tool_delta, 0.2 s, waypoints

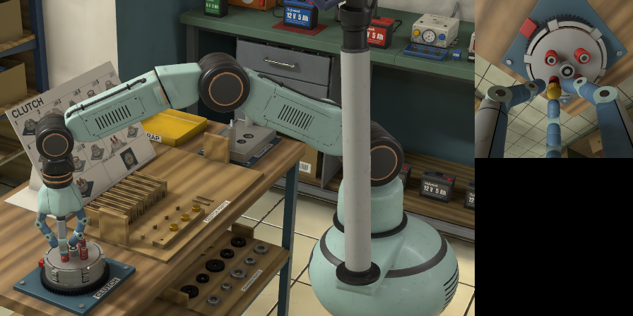R -341 935 1404, 0 100 0, 95 0 -30, 25, tips 0 -21 147, 18 10 147, -18 10 147. Base. Camera 1049, 1 46 89, 100 -3 0

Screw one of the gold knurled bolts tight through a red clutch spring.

R500500503500500465490t500505500i496497500m505498500 B500500500
